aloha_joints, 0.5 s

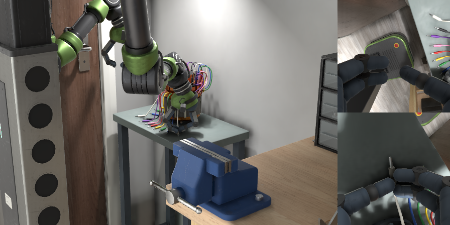R joints -42 13 74 -28 -81 -99, 447 80 3, -15 13 -98, -80 57 20, 0, tips 0 -7 128, 12 9 131, -12 6 130. L joints 16 -15 140 21 -103 145, 334 273 209, -18 8 -98, 86 -47 -19, 13, tips 0 16 130, 12 -14 131, -12 -14 131. Torso joints 665. Base. Camera -619 -1354 672, 55 77 -32, 81 -59 -1
[0.279, -0.263, 2.449, 0.363, -1.801, 2.524, 0.11, 0.000, 0.016, 0.130, 0.012, -0.014, 0.131, -0.012, -0.014, 0.131, -0.739, 0.230, 1.290, -0.493, -1.406, -1.724, 0.00, 0.000, -0.007, 0.128, 0.012, 0.009, 0.131, -0.012, 0.006, 0.130, 0.665, 0.000, 0.000, 0.000]

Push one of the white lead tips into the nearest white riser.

[0.279, -0.264, 2.450, 0.363, -1.801, 2.524, 0.11, 0.000, 0.016, 0.130, 0.012, -0.015, 0.131, -0.012, -0.015, 0.131, -0.741, 0.227, 1.317, -0.491, -1.427, -1.733, 0.00, 0.000, -0.001, 0.125, 0.012, 0.003, 0.128, -0.012, 0.002, 0.128, 0.665, 0.000, 0.000, 0.000]
